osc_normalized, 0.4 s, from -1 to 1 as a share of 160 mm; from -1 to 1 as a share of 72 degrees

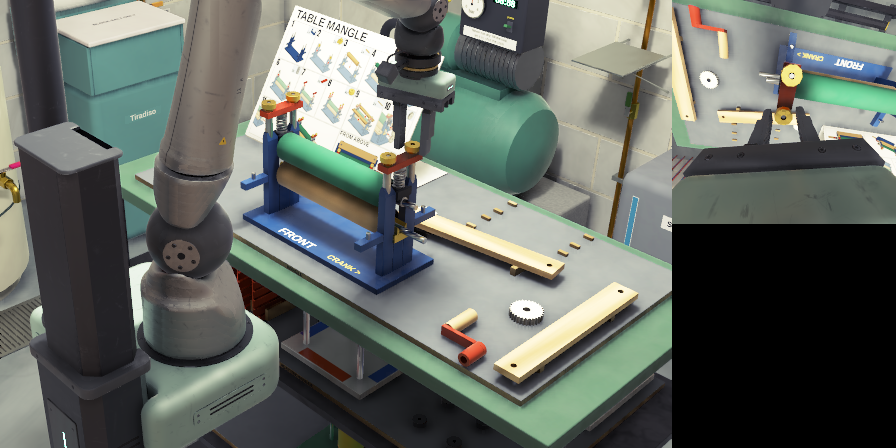R 446 -39 240, 0 0 -100, -26 97 0, 34. Base. Camera -645 -963 904, 62 61 -50, 71 -70 2

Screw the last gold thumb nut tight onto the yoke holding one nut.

[0.000, 0.000, 0.000, 0.005, 0.002, 0.574, 0.39, 0.000, 0.000, 0.000]
